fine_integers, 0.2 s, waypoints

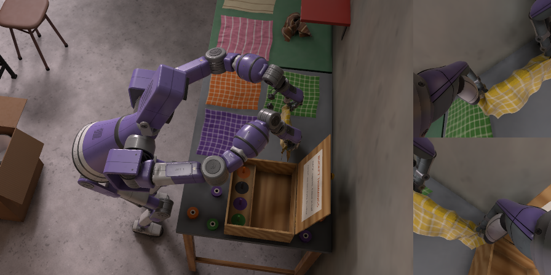R 684 71 941, 0 0 -100, 100 0 0, 0, tips 13 40 122, 21 47 125, 5 49 124, -12 47 122. L 684 248 940, 0 0 -100, -100 0 0, 0, tips 12 -46 120, 22 -48 125, 4 -52 123, -12 -47 122. Base. Camera 480 -864 2583, -8 49 -87, 99 14 -1
68400,7071,94056,-22210,-22214,-31,0,1341,4050,12161,2112,4690,12451,460,4883,12445,-1246,4672,12197,68441,24755,93976,22223,-22163,-38,0,1207,-4650,11989,2206,-4824,12503,399,-5158,12329,-1244,-4720,12190,0,0,0

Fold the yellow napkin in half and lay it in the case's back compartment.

66566,6890,97413,-22210,-22210,-3,0,1928,6548,10862,1805,2747,11363,471,4182,12042,-1245,4710,12197,66574,24567,97325,22209,-22163,-70,0,1894,-6647,10954,1796,-2713,11400,413,-4682,12015,-1245,-4768,12190,11,-1,-1
